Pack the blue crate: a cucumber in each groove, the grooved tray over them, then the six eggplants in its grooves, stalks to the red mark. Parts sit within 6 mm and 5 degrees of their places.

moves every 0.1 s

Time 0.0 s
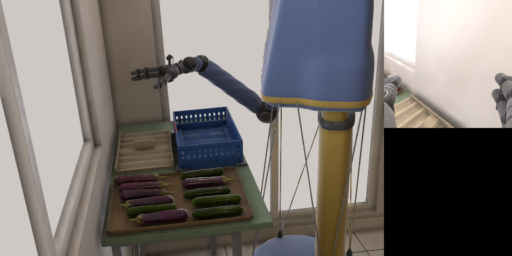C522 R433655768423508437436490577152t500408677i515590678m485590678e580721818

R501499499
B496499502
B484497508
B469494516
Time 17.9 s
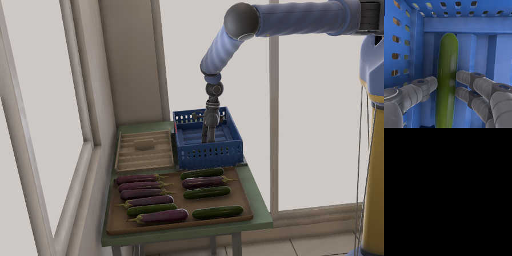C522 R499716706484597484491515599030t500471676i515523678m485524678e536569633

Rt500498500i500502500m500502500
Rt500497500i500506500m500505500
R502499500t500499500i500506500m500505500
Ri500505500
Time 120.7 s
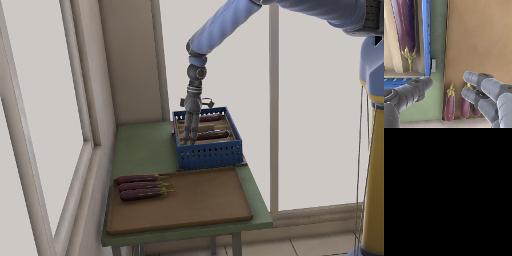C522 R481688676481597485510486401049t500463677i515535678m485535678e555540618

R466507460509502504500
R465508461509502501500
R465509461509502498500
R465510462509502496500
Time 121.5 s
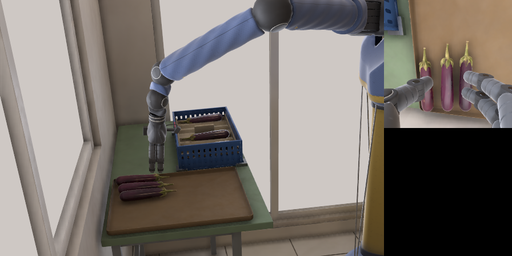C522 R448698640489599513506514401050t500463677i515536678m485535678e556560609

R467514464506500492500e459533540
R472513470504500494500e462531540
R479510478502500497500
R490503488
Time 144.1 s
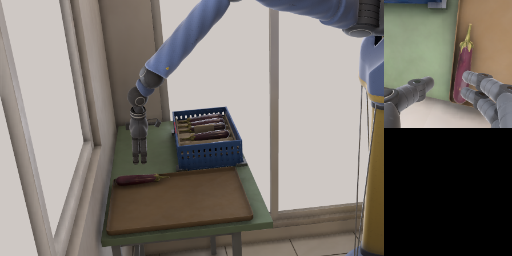C522 R430701665492598520512521403046t500465676i515534678m485534678e533541655

R482515474501500492500e486558492
R490511484501499495500e492546491
R498504494500499498500e494527499
Re495513505
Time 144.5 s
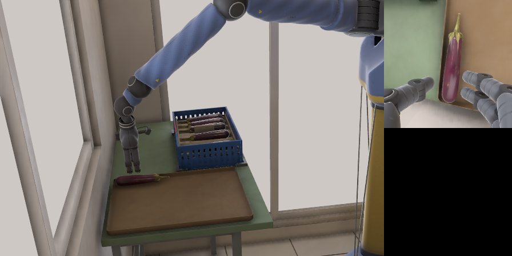C522 R426705659498598521513522403046t500465676i515534678m485534678e530555651

hold
hold
R502506501
R502517501500501500500e495529497
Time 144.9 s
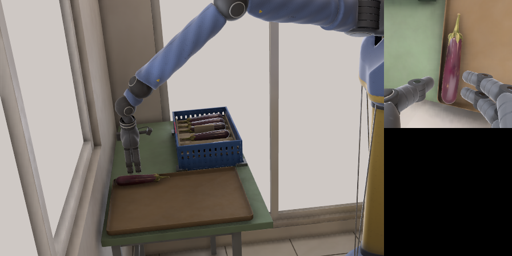C522 R426705659498598521513521403046t500465676i515534678m485534678e529556652

R502525502e495539493
R502528502499501501500e495541494
R502525503499501501500e496538496
R502517503e495534500
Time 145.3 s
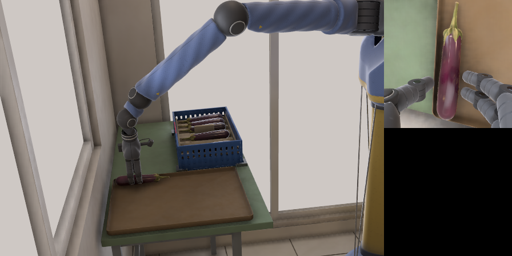C522 R426717660498598521512521403046t500465676i515534678m485534678e529568647

R503509502e496525502
hold
hold
R501498500
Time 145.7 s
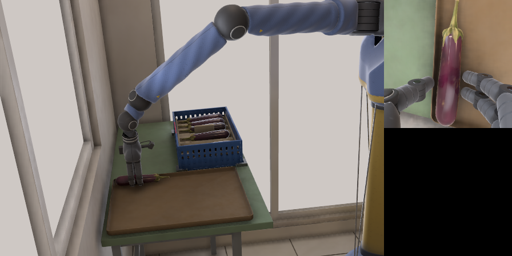C522 R426720660497598521511521403046t500465676i515534678m485534678e529571646

Rt500504500i500495500m500495500
hold
R502498500t500504500
Rt500504500i500495500m500496500
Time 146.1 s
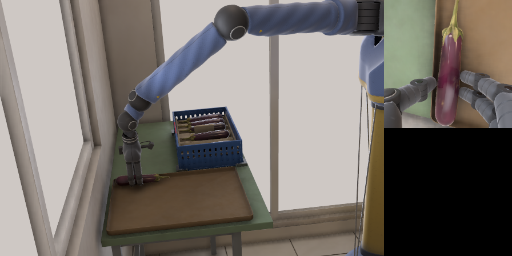C522 R426720660497598521511521403038t500469676i515530678m485530678e529571646

Rt500504500i500495500m500495500
Rt500504500
Rt500501500i500499500m500499500
Rt500504499i500498499m500498499
Rt500506498i500496499m500496499
Rt500508497i500495498m500495498
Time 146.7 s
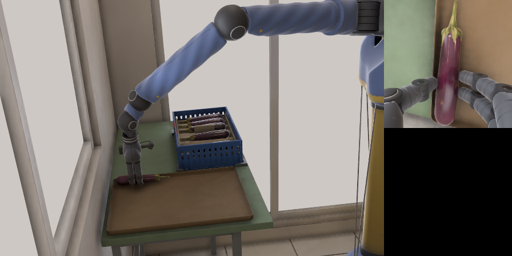C522 R426720660497598521511521403033t500471676i515527678m485527678e529571646

Rt500508498i500494499m500494499
Ri500494498m500494498
hold
hold
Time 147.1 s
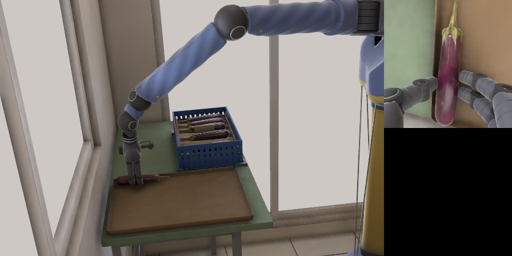C522 R426720660497598521511521403032t500472676i515526678m485527678e529571646

R502486500e499505501
R503474499500499500500e503496495
R509460500499494501500e509481487
R515453504499487503500e516469479
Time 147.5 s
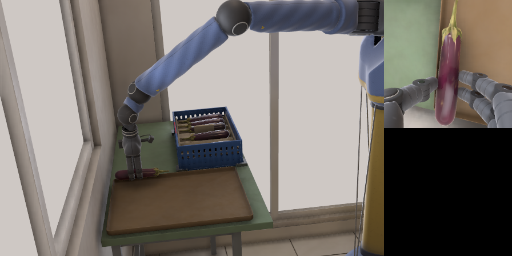C522 R427711660496598520515520403031t500472676i515526678m485527678e532564642

R521456508499476505500
R525463513499467507500
R526472517500463507500
R526478518501462506500
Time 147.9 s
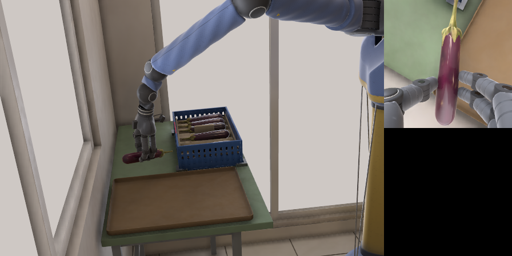C522 R436696664479597512553522418031t500472676i515526678m485527678e545550625

R526483519502462505500
R526486519504462504500
R526488519505462502500
R526489518507462501500e503511492
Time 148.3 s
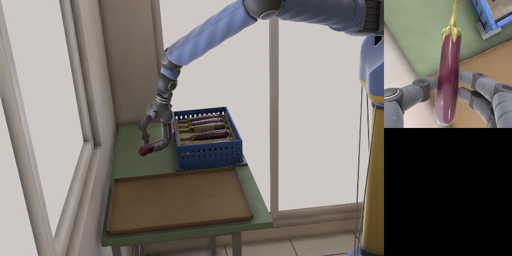C522 R447690671469595502587529460031t500472676i515526678m485527678e552550616

R526491518508463500500e500513495
R525492517508463499500e498515497
R525494518509462497500e495519499
R524495518510462496500e495520499
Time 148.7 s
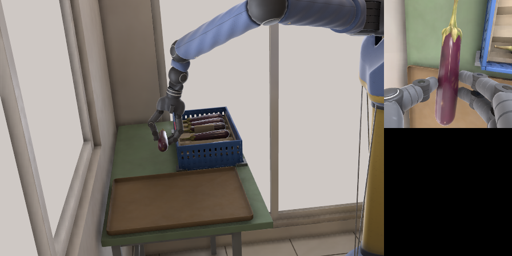C522 R456687677470595497595530509031t500472676i515526678m485527678e554555613

R524496519510463495500e494518501
R525496518510464493500
R525497518511464492500
R525497518511463492500e495514502
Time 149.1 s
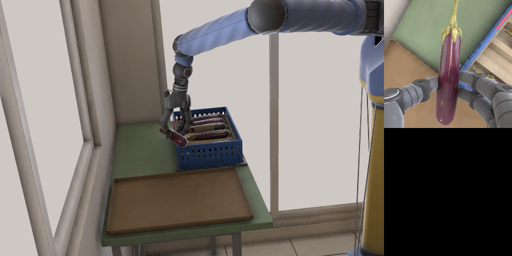C522 R467686685481598499573515566031t500472676i515526678m485527678e554562611

R526498519510463491500e495514502
R527498520509464491500e496520500
R529501521508464490500e496516501
R531502522507464490500e497510501
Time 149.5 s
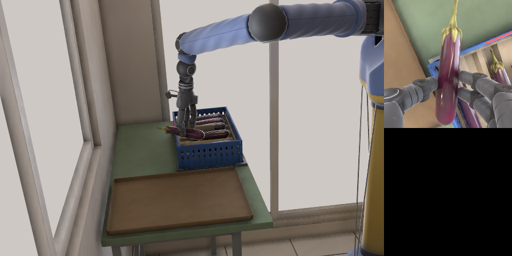C522 R479686694493600505529497596031t500472676i515526678m485527678e554567610

R535503526506468492500e496499505
R539505529505474493500e497503503
R543508531502484496500
R542511531501494498500
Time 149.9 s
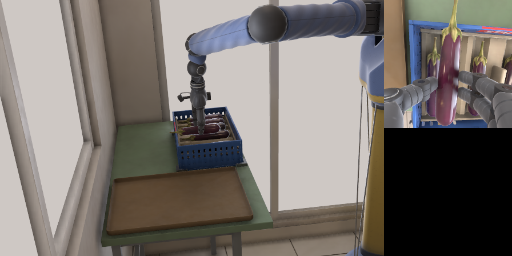C522 R495689705499599510490490599031t500472676i515526678m485527678e553569610

R534514525
R525515518
R514509510
hold
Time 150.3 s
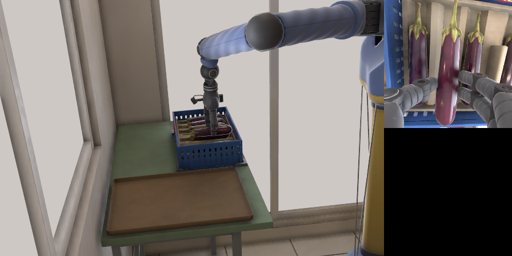C522 R506695713499599511489489599031t500472676i515526678m485527678e551574611

hold
hold
R500506500
R498514500
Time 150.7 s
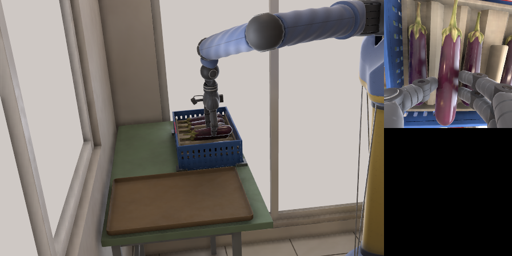C522 R506696713500599511490489599031t500472676i515526678m485527678e551575611

R499518500
R500517501500499500500
R501513500
R501508500
